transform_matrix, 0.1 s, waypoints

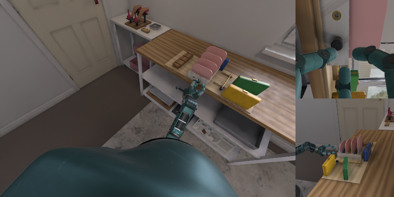R 692 -51 805, 97 -24 3, -15 -49 86, 27, tips 0 -22 152, 19 11 152, -19 11 152. Base. Camera 94 33 1355, 50 26 -83, 45 -89 0
matrix: 0.195 -0.147 0.970 0.692 0.840 -0.486 -0.243 -0.051 0.507 0.861 0.029 0.805; gripper: 0.027; thumb: 0.000 -0.022 0.152; index: 0.019 0.011 0.152; middle: -0.019 0.011 0.152
base: 0.000 0.000 0.000

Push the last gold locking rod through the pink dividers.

matrix: 0.186 -0.125 0.974 0.689 0.953 -0.219 -0.210 -0.063 0.239 0.968 0.079 0.810; thumb: 0.000 -0.021 0.152; middle: -0.019 0.010 0.153
